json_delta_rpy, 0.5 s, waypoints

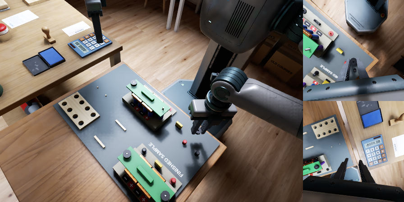R 524 -317 196, 0 0 -100, -42 -91 0, 42. L 466 200 72, 0 0 -100, -77 63 0, 24. Camera 825 264 662, -44 -37 -82, -73 68 8

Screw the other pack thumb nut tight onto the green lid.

{"right": {"position": {"x": 0.0, "y": -0.2, "z": -0.1}, "rotation": {"roll": 0.1, "pitch": 0.0, "yaw": 0.0}}, "left": {"position": {"x": 31.6, "y": -82.2, "z": 50.5}, "rotation": {"roll": -0.3, "pitch": -0.1, "yaw": 30.2}, "grip": 0.00}}
